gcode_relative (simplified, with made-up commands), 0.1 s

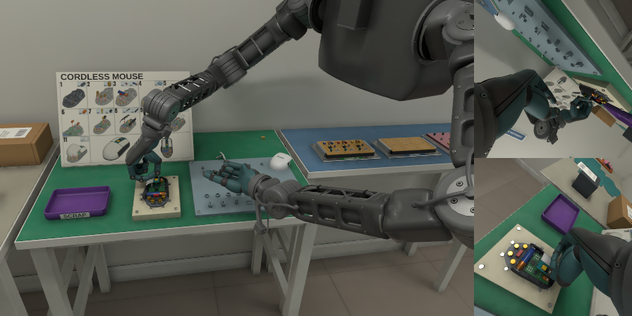R 552 -203 35, -26 7 -96, 94 -22 -27, 0, tips 17 39 106, 20 50 107, 7 43 71, -10 41 63. L 430 -54 116, 76 -64 8, 59 74 33, 3, tips 15 -34 124, 16 -60 126, 7 -44 74, -10 -40 66. Base. Camera 710 619 587, -40 -77 -50, -90 44 5

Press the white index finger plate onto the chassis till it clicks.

T1 G91 G1 X-0.2 Y0.3 Z-1.9
T1 M100 (thumb) 1.0 5.0 -3.3
T1 M100 (index) 1.0 -4.1 -3.3
T1 M100 (middle) 0.0 -0.3 -1.8
T1 M100 (ring) 0.0 0.0 -1.5
T2 G91 G1 X0.0 Y0.0 Z0.0 A0.0 B0.0 C0.0 S3.2
